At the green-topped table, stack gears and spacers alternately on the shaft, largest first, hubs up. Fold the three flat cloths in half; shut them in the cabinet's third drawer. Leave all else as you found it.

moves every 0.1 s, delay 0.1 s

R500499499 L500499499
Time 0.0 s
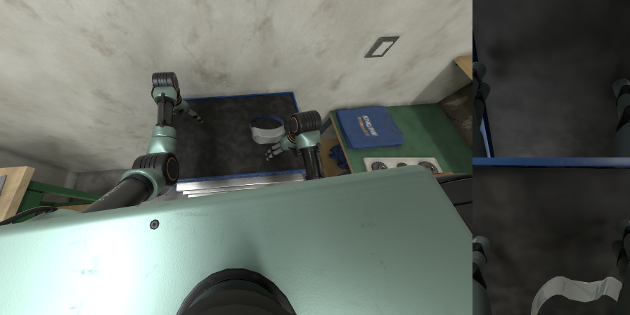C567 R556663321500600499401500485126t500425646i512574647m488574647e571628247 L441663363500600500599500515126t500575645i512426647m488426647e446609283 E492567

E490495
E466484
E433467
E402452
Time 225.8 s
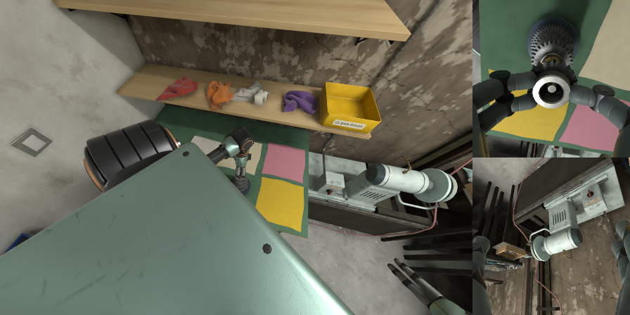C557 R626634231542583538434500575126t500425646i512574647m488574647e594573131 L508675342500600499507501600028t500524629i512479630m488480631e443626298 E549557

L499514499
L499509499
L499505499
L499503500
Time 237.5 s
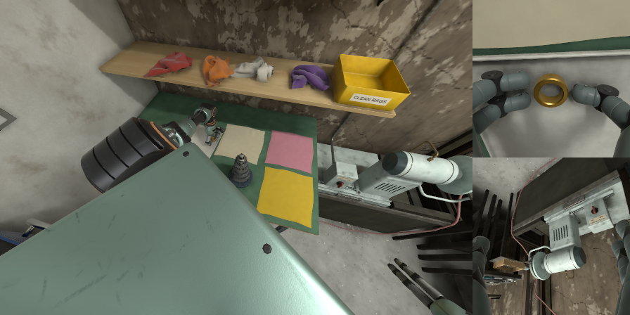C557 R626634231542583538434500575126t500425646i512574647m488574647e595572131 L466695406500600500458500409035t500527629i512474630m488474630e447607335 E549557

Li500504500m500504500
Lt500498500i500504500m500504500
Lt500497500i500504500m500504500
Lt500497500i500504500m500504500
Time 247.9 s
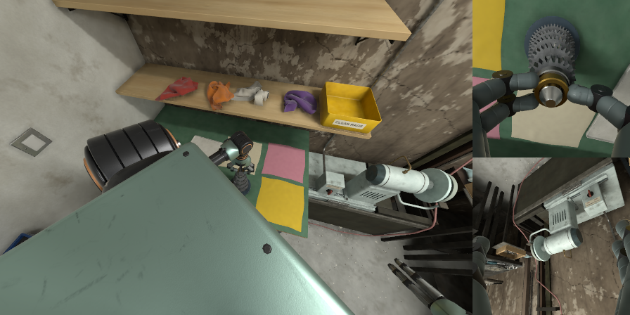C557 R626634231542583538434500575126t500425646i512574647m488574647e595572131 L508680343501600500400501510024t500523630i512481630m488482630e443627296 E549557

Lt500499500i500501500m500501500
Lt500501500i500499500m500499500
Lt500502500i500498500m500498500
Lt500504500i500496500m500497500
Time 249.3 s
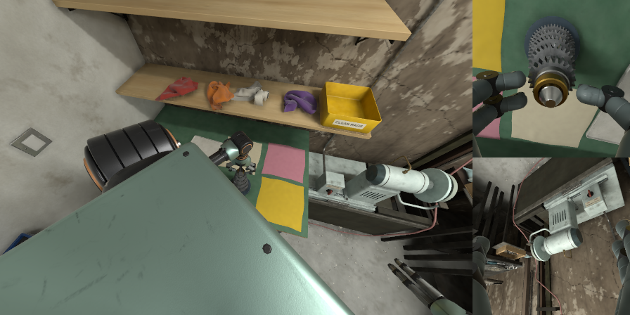C557 R626634231542583538434500575126t500425646i512574647m488574647e595572131 L508680343501600500400501510046t500532630i512469631m488470630e443627296 E549557

L499473500
L499476500
L499485500
hold
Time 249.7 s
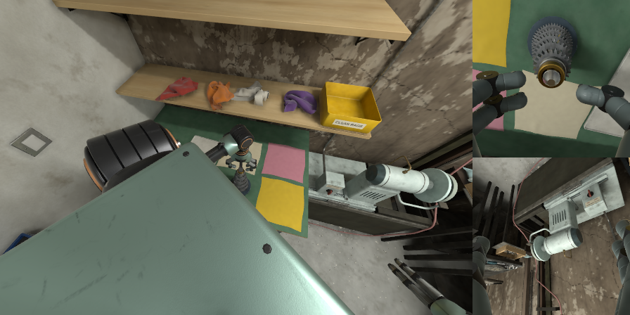C557 R626634231542583538434500575126t500425646i512574647m488574647e595572131 L508670342501600500400501510046t500532630i512469631m488470630e441625300 E549557

hold
hold
B500501503
B501505512
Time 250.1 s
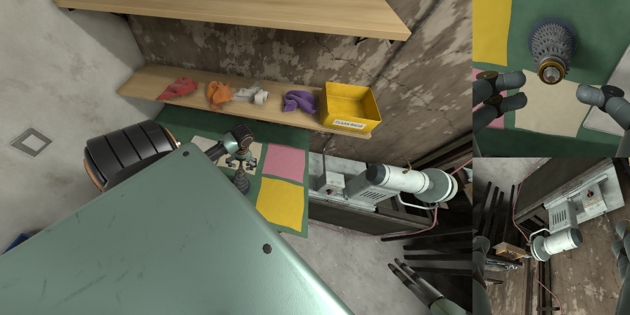C557 R626634231542583538434500575126t500425646i512574647m488574647e595572131 L508669342501600500400501510046t500532630i512469631m488470630e441625301 E549557

B503510526
B505514539
B505519551
B506523560
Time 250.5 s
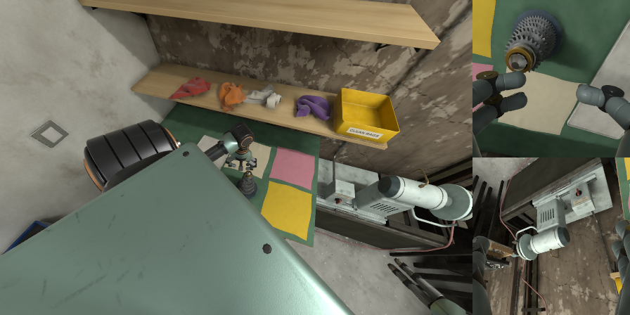C557 R625634231542582538434499575126t500425646i512574647m488574647e593572129 L508669343501600500400501510046t500532630i512469631m488469630e443625302 E549557

B507525566
B507527572
B506527574
B506526571
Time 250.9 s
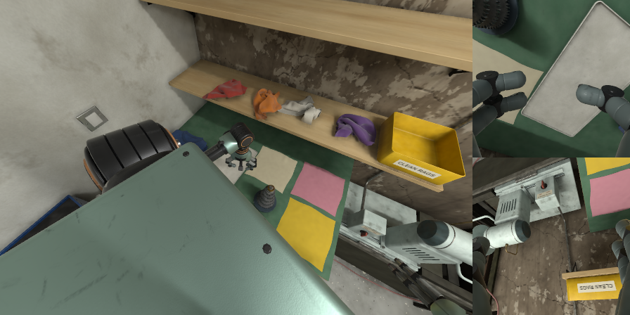C557 R625634231542583538434500575126t500425646i512574647m488574647e593572126 L508669342501600500400501510046t500532630i512469631m488469630e443625300 E549557

B506526569
B506523562
B505520555
B504515543
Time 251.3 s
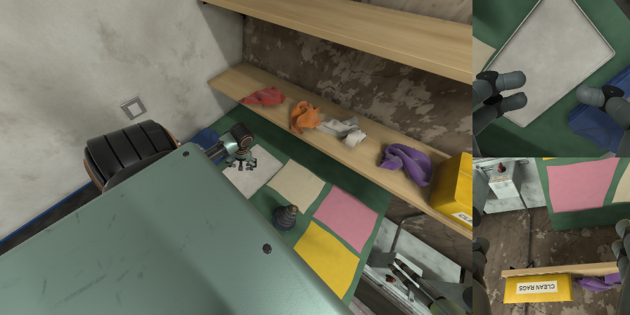C557 R626634231542583537434500575126t500425646i512574647m488574647e594572127 L508669342501600500400501510046t500532630i512469631m488469630e443625300 E549557

B504511531
B502507518
hold
hold
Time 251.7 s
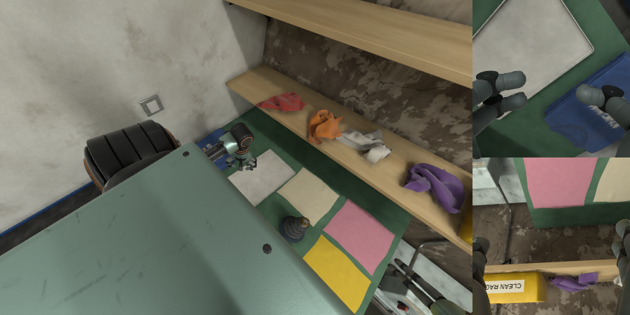C557 R626634231542583537434500575126t500425646i512574647m488574647e595572130 L508669342501600500400501510046t500532630i512469631m488469630e441625300 E549557

hold
hold
hold
hold
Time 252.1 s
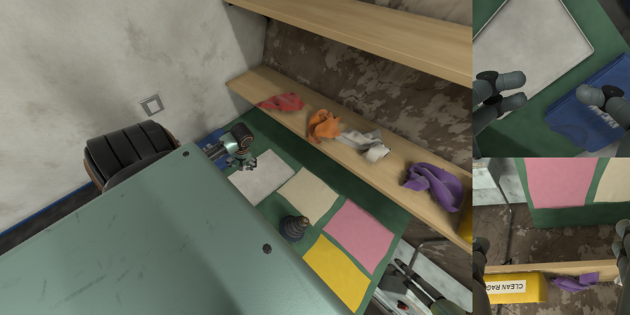C557 R626634231542583538434500575126t500425646i512574647m488574647e595572131 L508669343501600500400501510046t500532630i512469631m488469630e441625301 E549557

hold
hold
hold
hold
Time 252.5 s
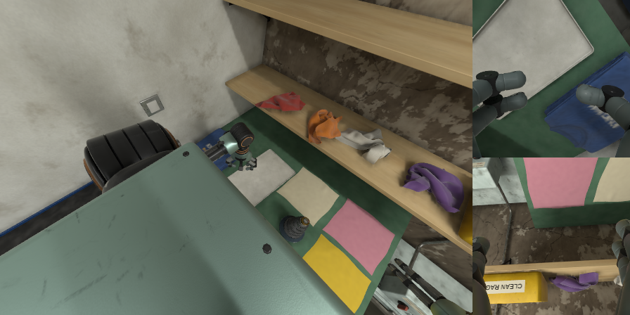C557 R626634231542583538434500575126t500425646i512574647m488574647e595572131 L508669342501600500400501510046t500532630i512469631m488469630e441625301 E549557

E495499
E476497
E445493
E411490
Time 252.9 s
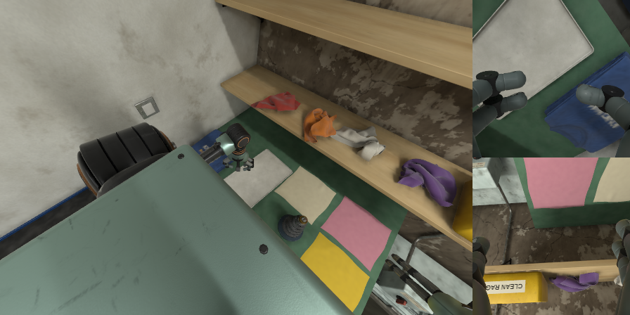C557 R626634238540583540430500571126t500425646i512574647m488574647e601572136 L502669343501600500400501504046t500532630i512469631m488469630e437625297 E545557

E385487
E374485
E378485
E399488
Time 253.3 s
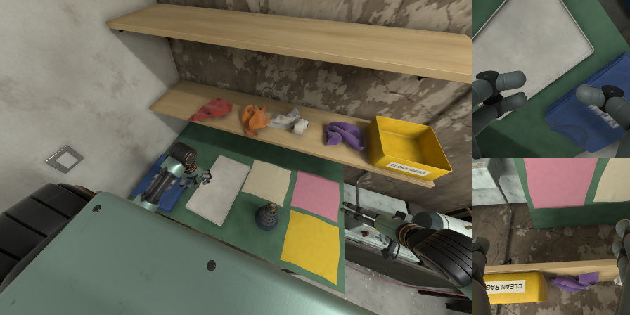C554 R609635294517583554405500530126t500425646i512574647m488574647e634573192 L450670329501600500410501457046t500532630i512469631m488469630e414626258 E518554

E431492
hold
hold
hold
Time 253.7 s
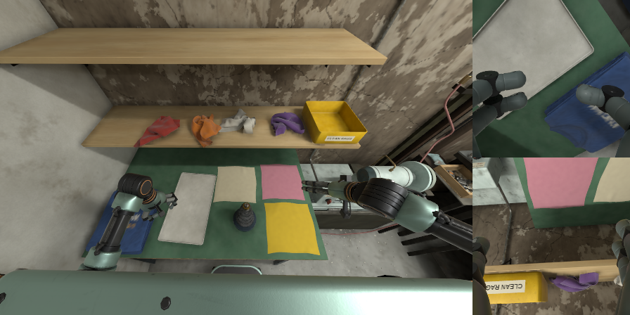C552 R586636322500583556400500501126t500425646i512574647m488574647e640573232 L424671309501600501426501432046t500532630i512469631m488469630e410627231 E501552

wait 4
Lt500502503i500498503m500497503
Lt500510510i500488511m500487511
Lt500527516i500472516m500472516
Lt500535513i500465513m500465513
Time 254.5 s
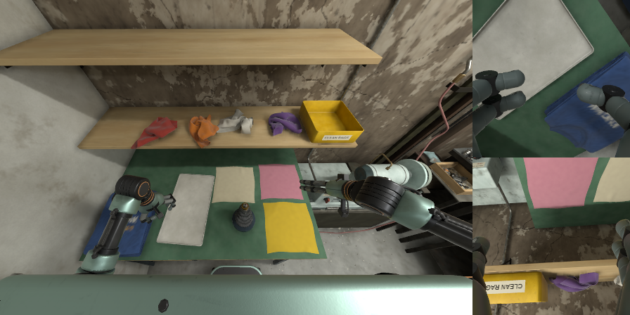C551 R585636322500583556400500500126t500425646i512574647m488574647e640573233 L423671308501600501427501432053t500535633i512466635m488465635e410627230 E500552

Li500470506m500471506
Lt500517500
Lt500509499i500494499m500494499
hold
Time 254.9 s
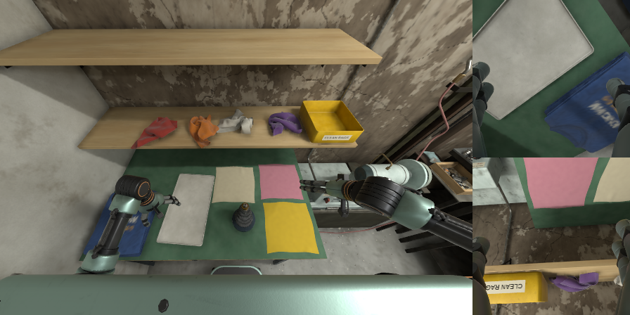C551 R585636322500583556400500500126t500425646i512574647m488574647e640573233 L423671308501600501427501432126t500574646i512427647m488427647e410627230 E500552

Rt500501500i500499500m500499500 Lt500501500
R499498501500503501500t500509500i500491500m500491500 L501497501501499499500t500488500i500508500m500508500
R495497504499506504500t500512500i500488500m500488500 L503493505502497498500i500512500m500512500
R492497505499507506500t500511500i500489500m500489500 L505491508502495497500t500490499i500511500m500511500
R490497506499508507500t500508499i500490499m500490499 L506489509502495497500t500493499i500510499m500511499
